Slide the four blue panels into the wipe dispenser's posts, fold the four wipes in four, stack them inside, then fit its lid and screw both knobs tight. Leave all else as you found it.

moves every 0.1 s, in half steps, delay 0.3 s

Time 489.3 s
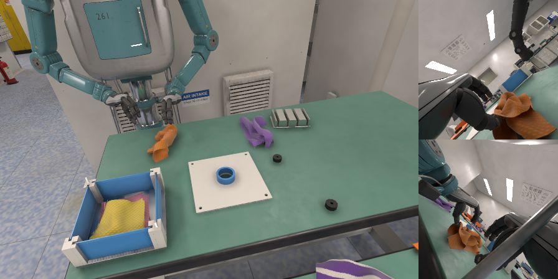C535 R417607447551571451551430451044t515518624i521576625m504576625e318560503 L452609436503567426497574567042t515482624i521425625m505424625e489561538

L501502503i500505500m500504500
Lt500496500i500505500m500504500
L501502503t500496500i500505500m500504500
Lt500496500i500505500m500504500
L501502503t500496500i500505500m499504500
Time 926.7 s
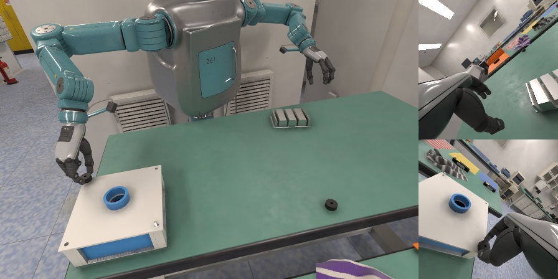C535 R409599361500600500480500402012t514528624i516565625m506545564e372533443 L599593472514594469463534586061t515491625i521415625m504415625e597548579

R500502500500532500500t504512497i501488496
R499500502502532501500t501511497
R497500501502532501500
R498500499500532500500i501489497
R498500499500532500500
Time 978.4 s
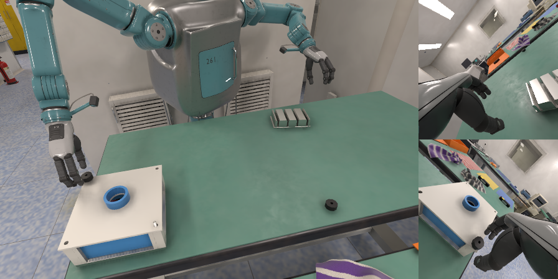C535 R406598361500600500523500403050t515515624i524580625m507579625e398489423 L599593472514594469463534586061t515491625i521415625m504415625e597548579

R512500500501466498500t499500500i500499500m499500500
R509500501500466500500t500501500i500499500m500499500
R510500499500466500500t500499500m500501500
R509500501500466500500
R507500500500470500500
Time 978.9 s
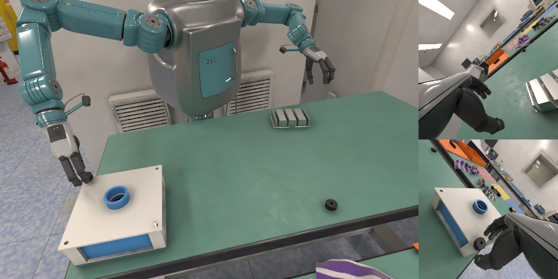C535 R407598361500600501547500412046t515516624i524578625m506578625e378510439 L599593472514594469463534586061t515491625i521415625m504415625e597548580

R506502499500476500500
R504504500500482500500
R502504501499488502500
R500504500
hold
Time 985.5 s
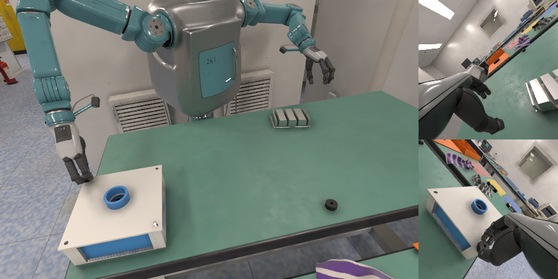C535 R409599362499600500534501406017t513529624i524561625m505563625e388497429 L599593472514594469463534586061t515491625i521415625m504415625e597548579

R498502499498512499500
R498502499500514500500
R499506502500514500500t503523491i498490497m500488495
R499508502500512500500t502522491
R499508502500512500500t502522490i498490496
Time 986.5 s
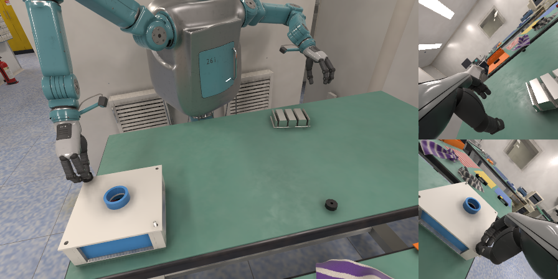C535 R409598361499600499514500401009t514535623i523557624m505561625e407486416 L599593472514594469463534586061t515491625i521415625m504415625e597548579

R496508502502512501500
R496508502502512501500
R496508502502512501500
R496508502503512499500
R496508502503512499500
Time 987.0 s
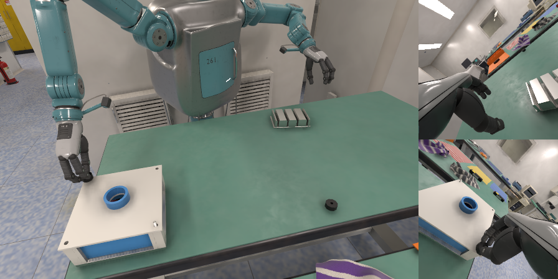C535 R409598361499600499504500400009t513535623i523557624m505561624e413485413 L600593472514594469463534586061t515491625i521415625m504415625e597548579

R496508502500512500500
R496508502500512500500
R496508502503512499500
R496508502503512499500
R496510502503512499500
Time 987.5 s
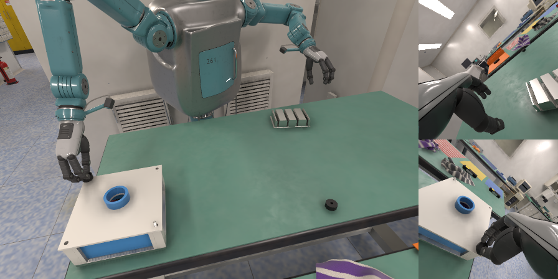C535 R410598361499600499495499400009t511535623i523557623m505562624e418484410 L600593472514594469463534586061t515491625i521415625m504415625e597548579

hold
hold
R498502499500500500500
hold
hold
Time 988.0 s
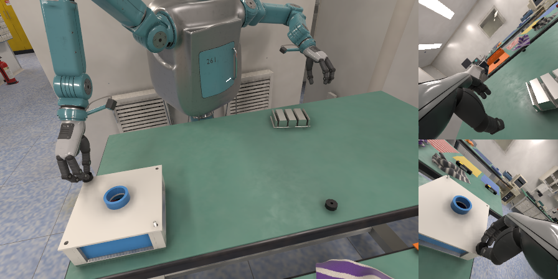C535 R409598361499600500487499401009t510535623i523557623m505561624e421484408 L600593472514594469463534586061t515491625i521415625m504415625e597548579

hold
hold
R500500500
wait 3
R498502499t507522491i499492497m500489495
R497506501t506509496i500502500m501498498
R496508502503502499500t505491501i501514502m501510501
Rt504482502i501519502m501515501
Rt504478503i501521502m500516502
Rt503477502i500511500m500509500
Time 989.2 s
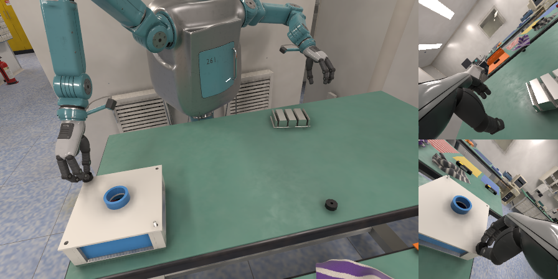C535 R409598361499600499487499401009t511535623i523557623m506562624e421484409 L599593472514594469463534586061t515491625i521415625m504415625e597548579

Ri500504500m500503500
Rt500498500
Rt499503500i500499500
Rt499505500
hold
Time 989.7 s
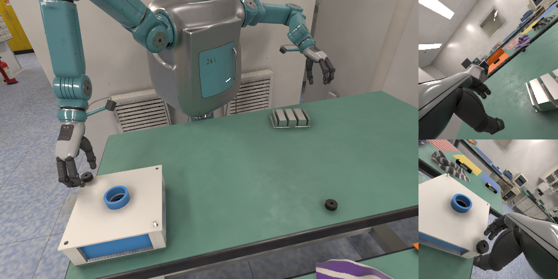C535 R409599361499600501487501401051t516512624i524579625m507578625e421484408 L599593472514594469463534586061t515491625i521415625m504415625e597548579

R499498502
hold
R499496502
hold
hold
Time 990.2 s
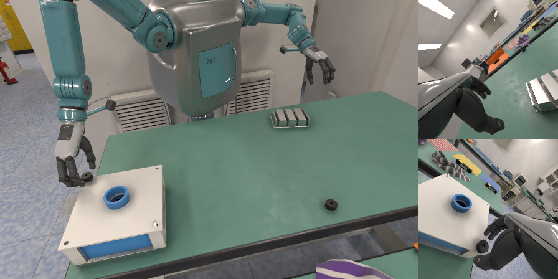C535 R409599362499600501487501401047t515516624i524578625m507578625e421484408 L599593472514594469463534586061t515491625i521415625m504415625e597548579

R500498500
hold
hold
hold
hold
hold
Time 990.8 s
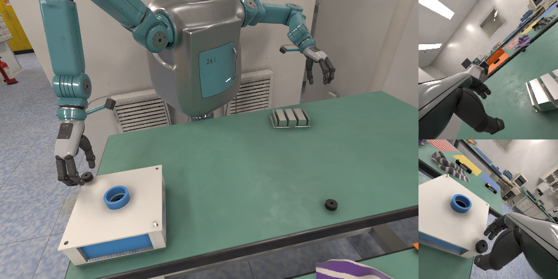C535 R409598362499600501487501401047t515516624i524578625m507578625e421483409 L599593472514594469463534586061t515491625i521415625m504415625e597548579

R500498500500496500500
R500496500500490500500
R499492502500484500500
R500486500498478499500
R500482500498470499500
R500480500500466500500
R500480500500466500500
R500480500500468500500
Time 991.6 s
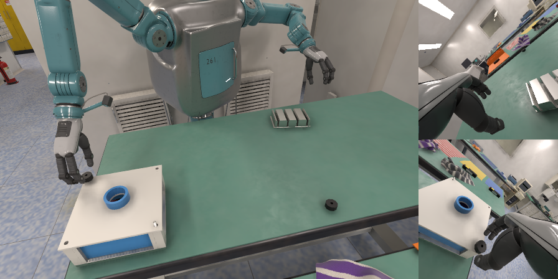C535 R409596362499600500498500400047t515516624i524578625m507578625e415483413 L599593472514594469463534586061t515491625i521415625m504415625e597548579

R506484499500470500500
R512484496500470500500e398580580
R525484495500468500500e421584556
R541482491500466500500
R553482489500466500500
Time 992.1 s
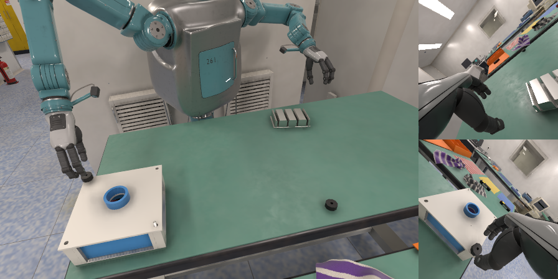C535 R409591362499600500527500404047t515516624i524578625m507578625e392490432 L599593472514594469463534586061t515491625i521415625m504415625e597548580

R562484485501464498500
R567486484501464498500
R572488485498468499500
R575490487498474499500
R584496488500480500500
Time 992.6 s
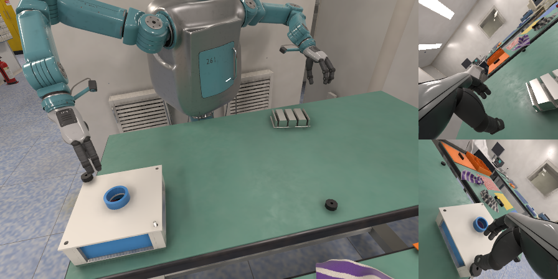C535 R420587359499600500555500417047t515516624i524578625m507578625e380507437 L599593472514594469463534586061t515491625i521415625m504415625e597548579

R591502488500486500500
R597508489
R601510491500498500500
R605510492500498500500
R605510492
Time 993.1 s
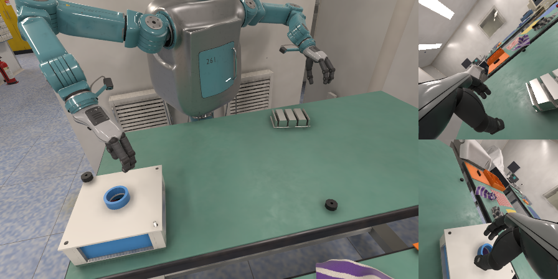C535 R441585356499600500573500431047t515516624i524578625m507578625e383512425 L599593472514594469463534586061t515491625i521415625m504415625e597548579

R604510491
R602510490499498497500
R602512490
R604512491
R604510491
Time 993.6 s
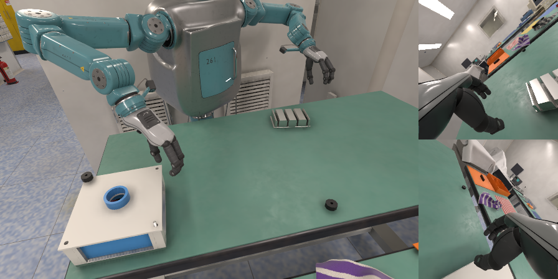C535 R469588353499600500574501432047t515516624i524578625m507578625e391523407 L599593472514594469463534586061t515491625i521415625m504415625e597548579

R604510491499498502500
R604510491
R605510492498498499500
R605510492498498499500
R604512491
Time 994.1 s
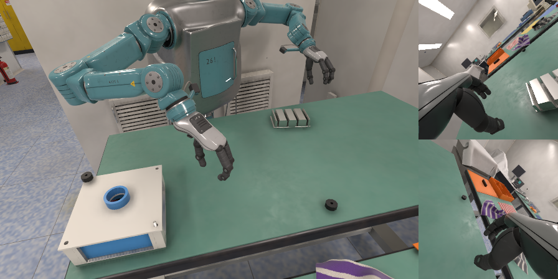C535 R496591351500600500574500433047t515516624i524578625m507578625e411552393 L599593472514594469463534586061t515491625i521415625m504415625e597548579

R604512491498498499500
R601512491
R595514493
R587520494
R577526495
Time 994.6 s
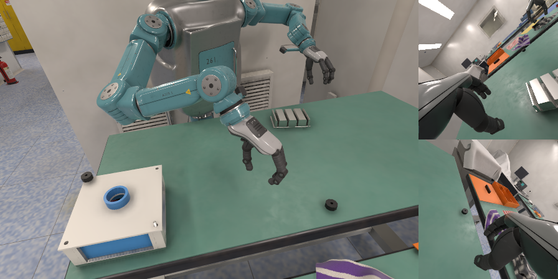C535 R523594348500600500575500434047t515516624i524578625m507578625e439563388 L599593472514594469463534586061t515491625i521415625m504415625e597548579

R570530495498502499500
R564534496
R560536496498504499500
R557536496
R556534498498504499500
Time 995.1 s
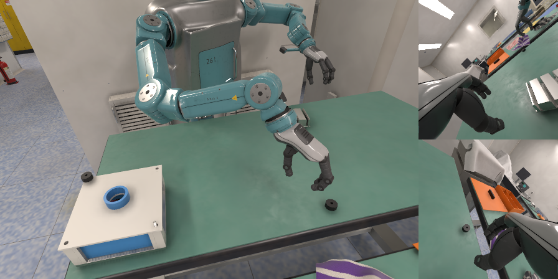C535 R546599347499600500575500434047t515516624i524578625m507578625e462565389 L599593472514594469463534586061t515491625i521415625m504415625e597548579

R550532497
R542526498
R528518497500502500500
R516510498
hold
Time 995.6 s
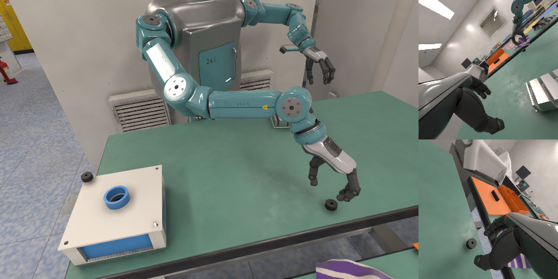C535 R561608346500600500573500432047t515516624i524578625m507578625e478564395 L599593472514594469463534586061t515491625i521415625m504415625e597548579

hold
R500500500
hold
Ri500501500
Rt500495501i499507501m499492497
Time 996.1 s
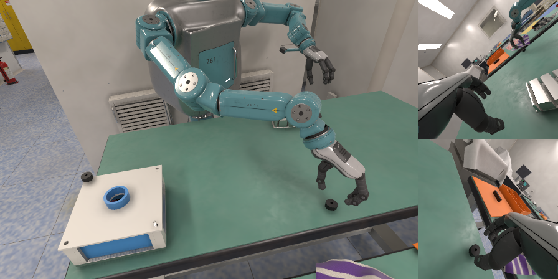C535 R565611346499600500573500432047t515516624i524578625m507578625e484562397 L599593472514594469463534586061t515491625i521415625m504415625e597548579

Rt500485501i496516501m498475482
Rt500477500i494520500m499467462
Rt500478498i494517499m501476457
Rt500485497i494513497m501492472
Ri497507498m501498488
Rm500499494
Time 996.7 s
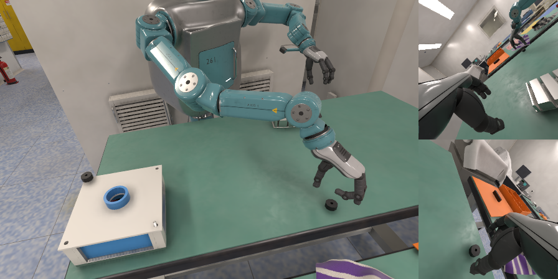C535 R565611346499600500573500431059t515498625i519596626m505548598e484562398 L599593472514594469463534586061t515491625i521415625m504415625e597548579

hold
R501502498500502500500t500509501i499496501m500500497
R501504498500506500500t500515502i499490502
R500506500500510500500t500516501i500489501
R500510500500518500500t500513500i500487500
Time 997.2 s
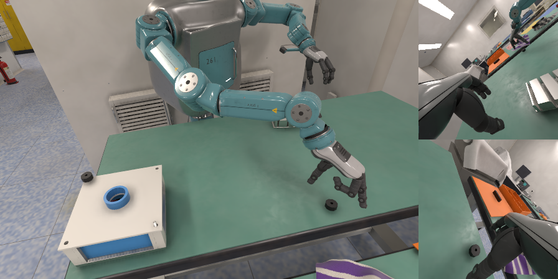C535 R565611346499600500573500431071t515488623i515606624m506543575e484562398 L599593472514594469463534586061t515491625i521415625m504415625e597548579

R500512500498524499500t500512500i500489500
R502516501499528497500t500513500i500488500
R503518499501526498500t500508500i500487500
R501518498500522500500i500490500
R500516500500516500500t500502500i500495500
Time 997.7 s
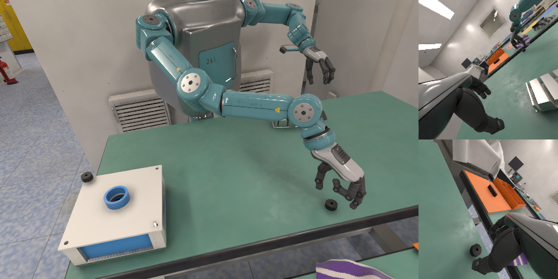C535 R565613346500600499561499421041t515509624i515587625m506543574e485563399 L599593472514594469463534586061t515491625i521415625m504415625e597548579

R499516502500510500500t500502500i500497500
R500514500500506500500t500503500
R502512501500504500500i500495500m500500499
R502512501t500501500i500499500m500501500
R500512500500502500500i500501500m500501500
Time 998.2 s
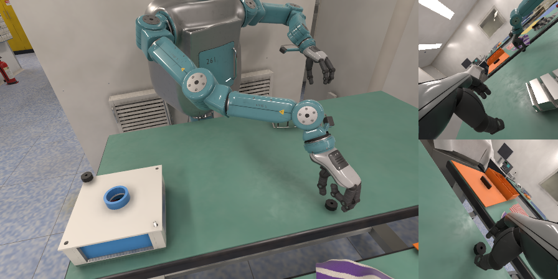C535 R565618346501600500548500412028t515517624i515576625m506543574e489564401 L599593472514594469463534586061t515491625i521415625m504415625e597548579

R499510497i500502500m500500501
R501506498500502500500
hold
hold
hold
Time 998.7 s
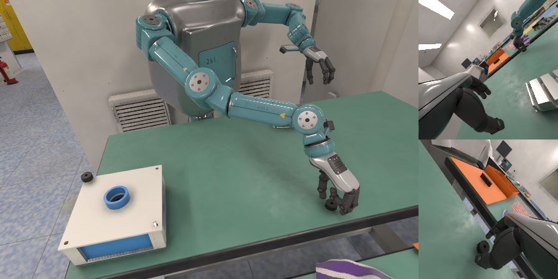C535 R565621345501600500546500411026t515518624i515575625m506544575e490564403 L599593472514594469463534586061t515491625i521415625m504415625e597548579

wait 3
Rt500505500i500495500
Rt500510500i500490500
Rt500512500i500488500
Rt500511500i500489500
Rt500502499i500497499m500500499
Rt500505498i501494498m500500497
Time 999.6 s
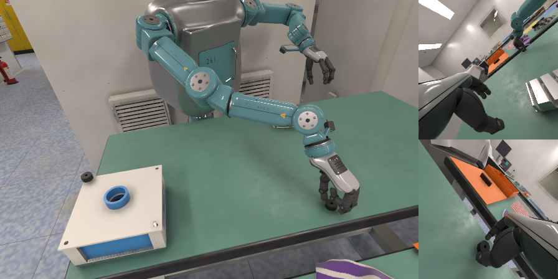C535 R566621346501600500546500411017t515524624i515569626m506543575e491564403 L599593472514594469463534586061t515491625i521415625m504415625e597548579

R498502499t501506497i502493497
Rt501509498i501492498m500500497
Rm500500497
R499498502m500500497
Ri501492498m500500497
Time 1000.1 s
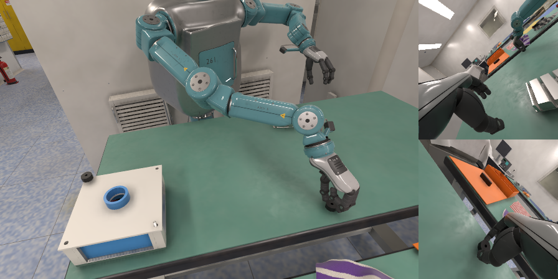C535 R565621345501600500546500411012t515527624i516565625m506544572e491564403 L599593472514594469463534586061t515491625i521415625m504415625e597548579

R498500499
Rm500500497
hold
Rm500500497
hold
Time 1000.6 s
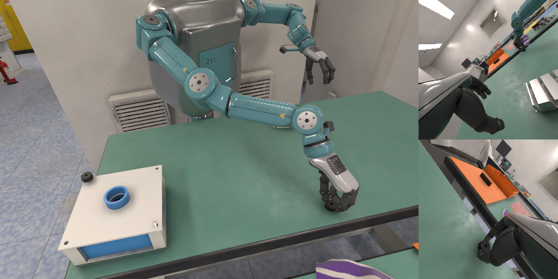C535 R565621345501600500546500411011t515528624i515565625m506544568e490564403 L599593472514594469463534586061t515491625i521415625m504415625e597548579

Rm500500497
hold
hold
Rm500501499
hold
hold
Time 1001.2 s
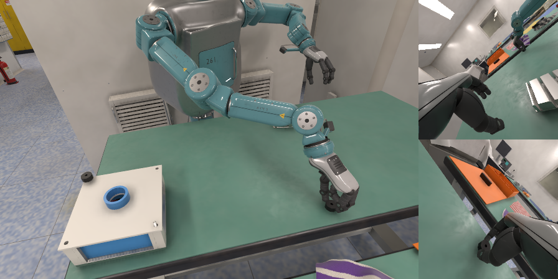C535 R565621345501600500546500411011t515528624i515565625m507544563e490564403 L599593472514594469463534586061t515491625i521415625m504415625e597548579

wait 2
R500498500
R500494500
R500486500
R500480500
R497476501
R494474498
R483470496e474496478
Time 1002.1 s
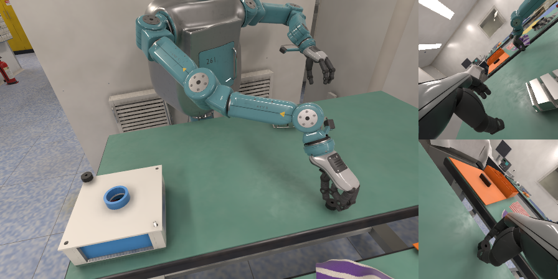C535 R565619346501600500546500411012t515528624i515565625m507545563e490564402 L599593472514594469463534586061t515491625i521415625m504415625e597548579

R468466494499502502500
R450464489
R437462488502504501500
R427460484
R423460483502504501500
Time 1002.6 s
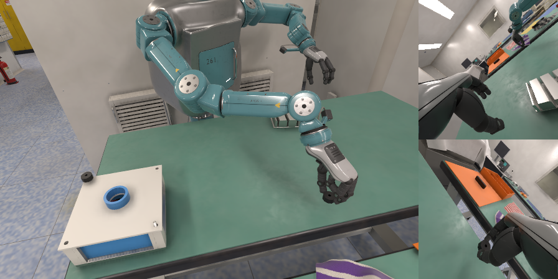C535 R560611345500600499545499411012t515528624i515565625m507545563e484564398 L599593472514594469463534586061t515491625i521415625m504415625e597548579

R421460482
R420462484502504501500
R418468483500504500500
R417472482500506500500
R415476481502506501500e425486487
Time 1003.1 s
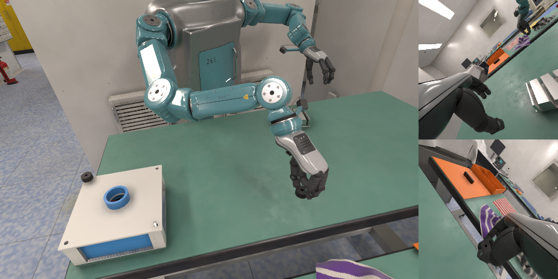C535 R541600340500600499543500409012t515528624i515565625m507545563e465565390 L599593472514594469463534586061t515491625i521415625m504415625e597548580

R414480482502504501500
R414480482502504501500
R414480482500506500500
R413480480500506500500
R415482481502504501500
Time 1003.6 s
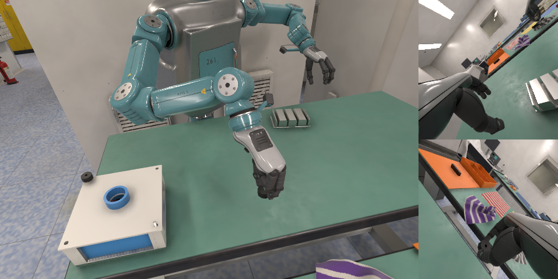C535 R518594336500600499539499408012t515528624i515565625m507545563e445563387 L599593472514594469463534586061t515491625i521415625m504415625e597548580

R418484483502504501500
R423488486500504500500
R430494486500504500500
R437498488500504500500
R441502488502504501500
